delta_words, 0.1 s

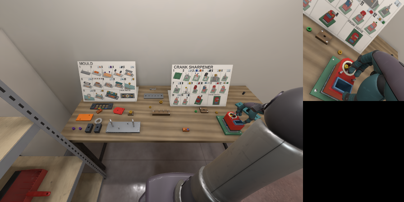R 502 507 377, -1 100 -2, 3 2 100, 40, tips 15 19 125, 24 75 126, 6 75 126, -10 40 66, -21 39 60. Base. Head 0 45. Camera 1417, 0 71 71, 100 0 0

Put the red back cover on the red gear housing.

R left 29 up 9 away 18 cw 1 open 31t500484500i500515500m500515500l500500500 B500500500
